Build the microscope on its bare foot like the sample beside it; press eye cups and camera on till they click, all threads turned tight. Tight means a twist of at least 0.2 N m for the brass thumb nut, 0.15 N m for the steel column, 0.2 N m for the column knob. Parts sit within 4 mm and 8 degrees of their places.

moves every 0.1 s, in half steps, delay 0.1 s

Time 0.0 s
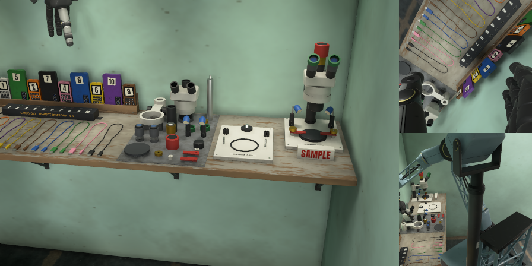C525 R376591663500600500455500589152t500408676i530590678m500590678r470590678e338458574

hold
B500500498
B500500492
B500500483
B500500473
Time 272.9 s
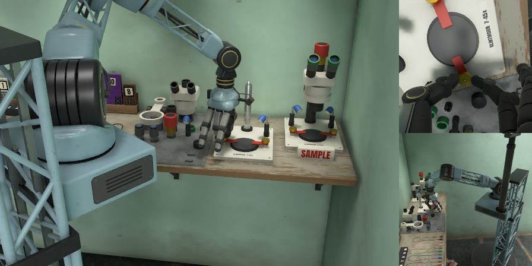C525 R522663601500600500436500423022t500476676i530601674m500521678r470603673e431529569

R500500500500592500500i500498501r500495502
R500498500500590500500i500497501r500496502
R500500500500590500500
R499500502500584500500r500497501e478530507
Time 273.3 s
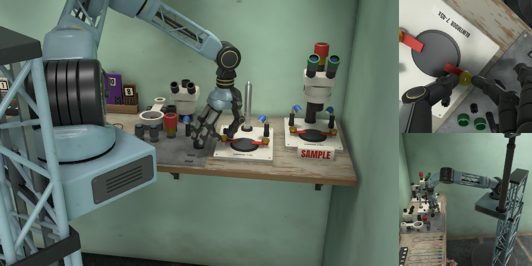C525 R522663601500600500403500476022t500476676i530597676m500521678r470597676e427534570

R500500500500554500500
R500500500500522500500
hold
Rt500507498i500499501m500491497
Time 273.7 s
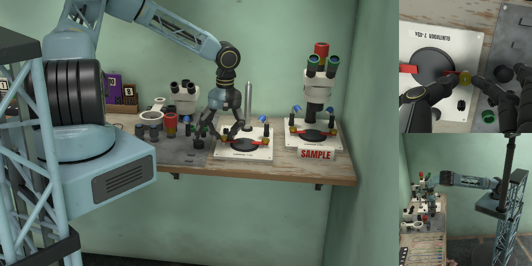C525 R522663601500600500400500509022t500476676i530595676m500521678r470594676e425537571

Rt500504499i500501500m500494498r500502499
Rt500502499i500500499m500497499r500501500
R500500500500498500500t500501500i500500499m500499500r500499500
R500498500500480500500t500500499m500499500r500499500
R500498500500446500500t500499500m500501500r500499500
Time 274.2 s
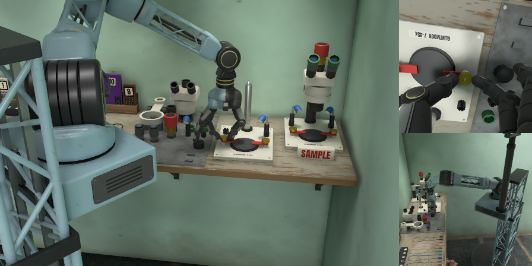C525 R522663601500600500400500507024t500475676i530595676m500522678r470594676e426537571

R501498498500420500500
R501498496500410500500t500498500i500500501m500501500
R501498498500410500500t500497500m500503500
R500500500500408500500
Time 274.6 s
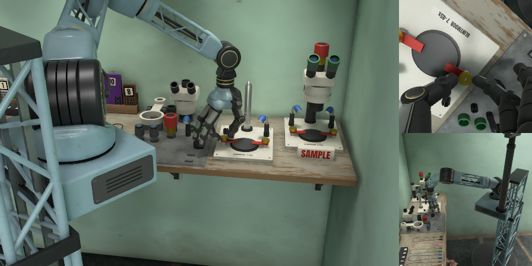C525 R522662601500600500411500455026t500474676i530596676m500523678r470594676e428533570

R500500500500408500500i500503498r500504498
R501500498500410500500i500516491m500502500r500517491
R501498498500408500500i500519489r500520489
R500500500500406500500i500519488r500517490
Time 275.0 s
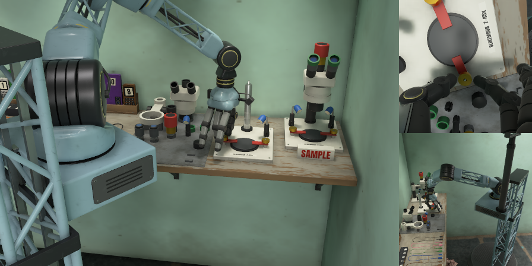C525 R522663601500600500455500411031t500472676i530605671m500526678r470604672e433527568

R503498499500406500500i500514489r500513491e525474490
R503500499500406500500i500510492r500511492e535466485
R500500500500404500500r500508493
R502498501500402500500i500503497
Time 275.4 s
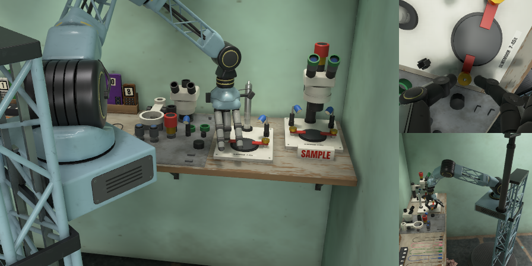C525 R523663601501600499528499404032t500472676i530623658m500526678r470623658e441519565

R500498500500402500500i500501499r500501499
R499498502499402502500
R503500499499402502500r500503497
R502502501499400502500r500504496
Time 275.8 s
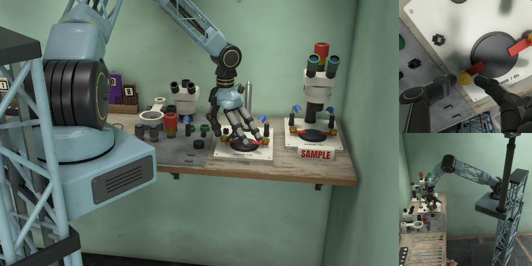C525 R523662601500600499578499437032t500472676i530625657m500526678r470622660e446515563

R500502500502410501500r500504496
R500500500502444501500
hold
R498500499
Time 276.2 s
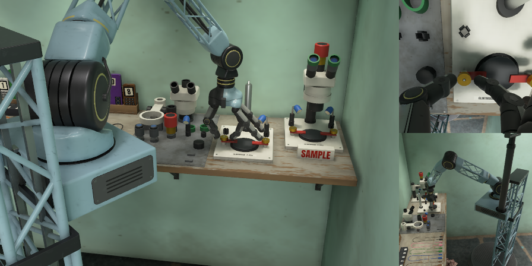C525 R523663601500600500599500483032t500471676i530625657m500526678r470621660e454510559

hold
hold
hold
R500500500500502500500t500502500m500497500r500504497
R500500500500506500500t500505500m500495500
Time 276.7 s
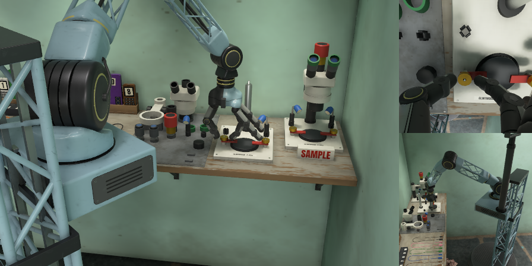C525 R523663601500600500598500482031t500472676i530625657m500526678r470622660e454510559

R500500500500508500500m500495500
R500500500500514500500t500500501m500495500
R501500498500546500500t500499500m500499500
R501502498500580500500t500504498i500499501m500495498r500499501
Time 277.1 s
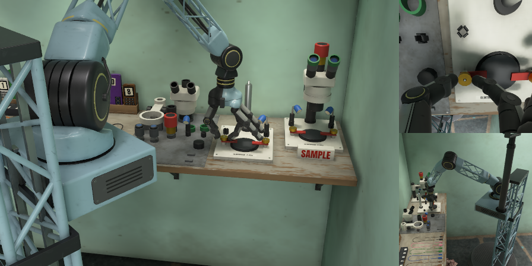C525 R523663601500600500595500468026t500473676i530625657m500522678r470625657e452511560

R499502497500596500500t500509497i500493506m500490496r500494505
R500500500500598500500t500511497m500486495r500493506
R501498498498598499500i500492506r500492506
R501498498498598499500i500492506m500486495r500492506e449540522
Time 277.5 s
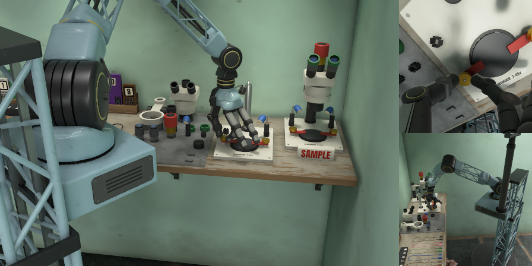C525 R523663601500600500553500415020t500476676i530618663m500519677r470618663e445516564

R500500500500596500500t500509497i500492506m500487495r500492506
R500500500501594498500i500492505r500492505e455538518
R500500500500594500500i500492505r500492505
R498500499498592499500i500492505r500492505
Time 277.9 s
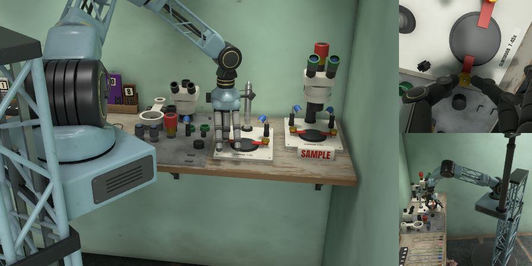C525 R522663601500600500498500400020t500476676i530609669m500520677r470609669e438522566

R500500500500592500500i500492505r500492505
R500500500500592500500i500492505r500492505
R500500500500594500500
R499500502498592499500
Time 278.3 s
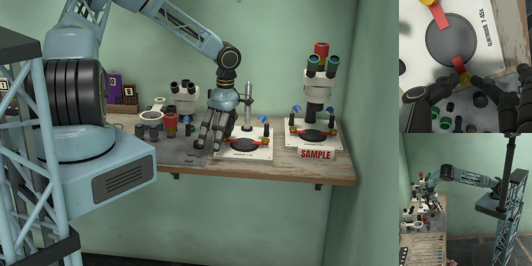C525 R522663601500600500438500422020t500476675i530600675m500520677r470600674e432528569

R499500502498590499500
R499500502500590500500i500500499r500500499e476532508
R502500501500590500500
R500500500500588500500i500499500r500500499
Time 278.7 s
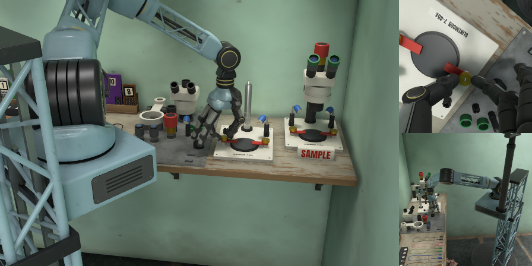C525 R522663601500600500404500474020t500476675i530597675m500520677r470598675e428534570

R500500500500562500500i500497501r500497501
hold
R500500500500506500500
hold
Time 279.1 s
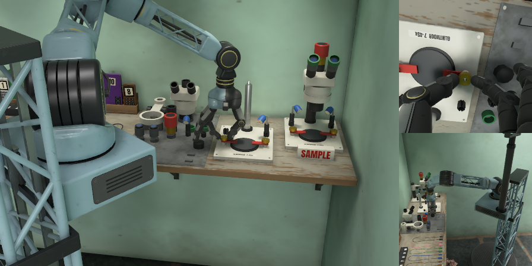C525 R522663601500600500400500508020t500476675i530595676m500520677r470595676e425537571

R500500500500500500500
hold
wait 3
R500500500500498500500t500506498m500490496
R500500500500492500500t500502499m500496499
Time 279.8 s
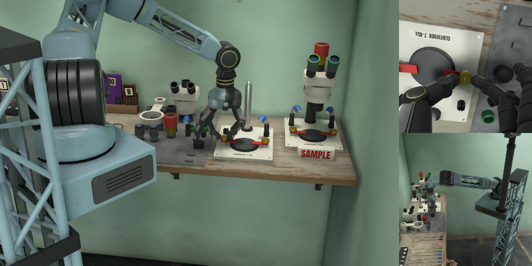C525 R522663601500600500400500507020t500476675i530595676m500520677r470595676e425537571

R500500500500464500500t500499500m500501500
R501500498500432500500
R501500498500414500500t500499500m500501500
R501500498500410500500t500499500m500501500
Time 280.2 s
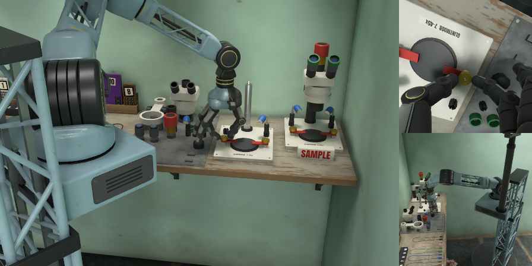C525 R522663601500600499403500476023t500475675i530595676m500522678r470595676e427535571

R500498500500410500500t500497500m500503500
R500498500500410500500t500497500e517476494
R501500498500410500500e532462488
R501500498502408501500t500499500i500514493m500502500r500513493e547446481
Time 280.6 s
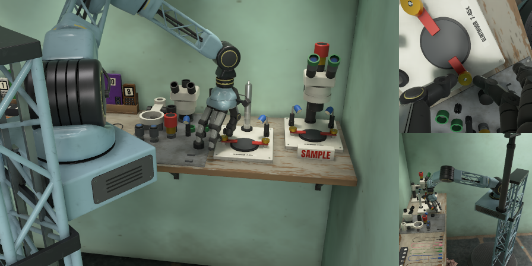C525 R522662601501600499436500423029t500472676i530595676m500524678r470595676e430530569

R503498499502406501500i500517491r500517491
R503496499500406500500i500517490r500517490
R499498502500406500500i500516489r500515490
R499500502500404500500i500513490m500501500r500513490
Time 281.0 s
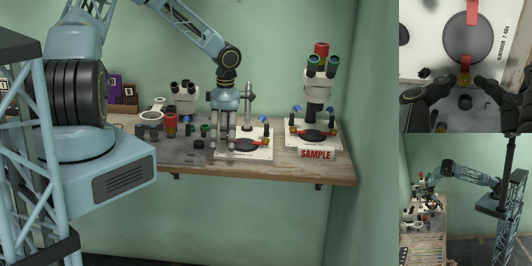C525 R522663601501600500504500400031t500472676i530615665m500526678r470614665e440519565

R503500499500414500500i500509492r500510492
R501498498500448500500i500505496r500506495
R500500500500482500500
R500506500500498500500i500501499
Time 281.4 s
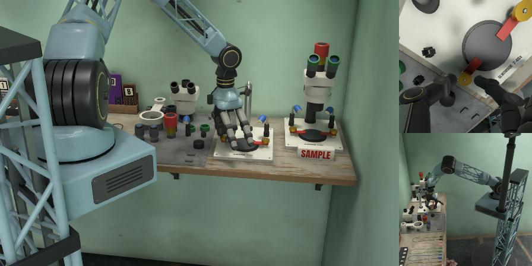C525 R522662601501600500543500410032t500472676i530625657m500527678r470624657e445516563

R500510500
Ri500501499
Ri500503497
Ri500503497
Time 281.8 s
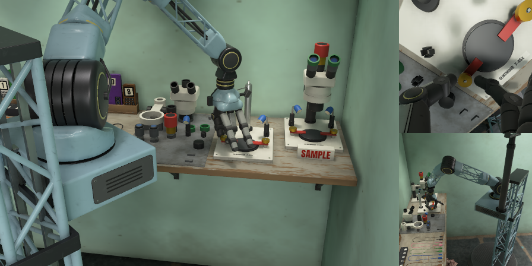C525 R522664601501600500543500410032t500472676i530621660m500527678r470625657e445517564

Ri500504496
Ri500504497
Rt500504500m500496500
R500500500500502500500
Rt500504500m500496500
R501500498500504500500t500499500m500496500
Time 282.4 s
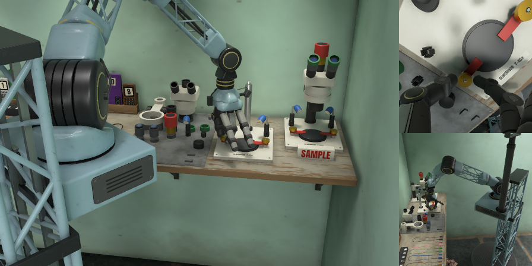C525 R522664601501600500543500409027t500474676i530624657m500524678r470625657e445517564

R501500498t500501500m500498500
R501500498500504500500t500511497i500496503m500485495r500496503
R500500500500504500500t500521493i500493506m500473488r500493506
R500500500500506500500t500525490i500493506m500466483r500493506
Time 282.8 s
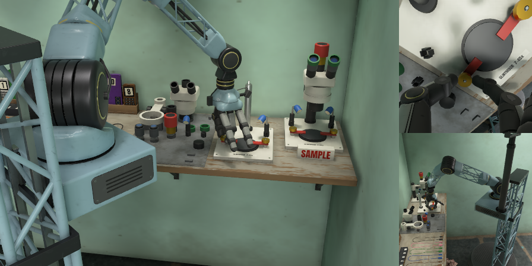C525 R522664601501600500541500409024t500474676i530624658m500521678r470624658e445517564

R500498500500506500500i500492506r500492506
R501498498500508500500t500525490i500492506m500465483r500492506
R501498498500518500500i500492506r500492506
R501498498500528500500i500492505r500492505
